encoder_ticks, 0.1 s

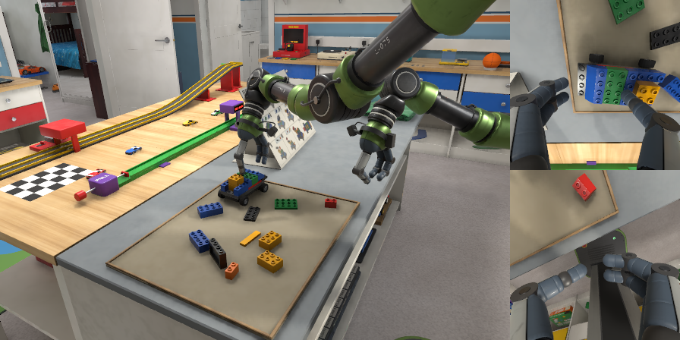R joints -36 -16 132 27 -86 140, 303 1 118, 0 0 -100, -14 -99 0, 21, tips 0 -19 130, 12 18 131, -12 18 131. L joints -22 42 49 -36 -108 -69, 654 56 88, 0 -1 -100, -10 100 -1, 76, tips 0 47 145, 12 -46 147, -12 -46 147. Torso joints 616. Base. Camera -46 802 533, 62 -67 -41, -74 -67 -3
1637,1871,3545,2358,1066,3638,21,0,-19,130,12,18,131,-12,18,131,1799,2530,2600,1636,820,1267,76,0,47,145,12,-46,147,-12,-46,147,616,0,0,2048

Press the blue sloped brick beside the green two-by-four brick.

1637,1871,3545,2358,1067,3638,21,0,-20,130,12,19,131,-12,18,131,1798,2531,2613,1634,808,1259,73,0,46,146,12,-45,147,-12,-44,147,616,0,0,2048
